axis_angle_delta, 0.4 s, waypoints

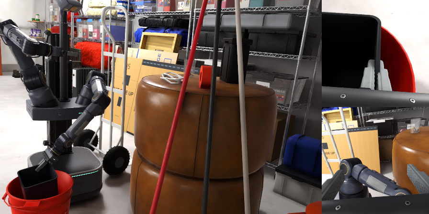R 352 -71 1055, -37 92 -13, 93 37 -3, 110. L 355 -247 391, -2 -71 -70, -99 -6 9, 3. Camera 1950 -503 1163, -81 54 -23, 54 84 8

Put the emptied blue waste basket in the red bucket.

right position: 0.0 0.0 -5.7; rotation: -0.77 -0.58 -0.28 0.1
left position: 0.1 0.0 -5.6; rotation: -0.19 -0.98 0.02 0.4; gripper: 0.0
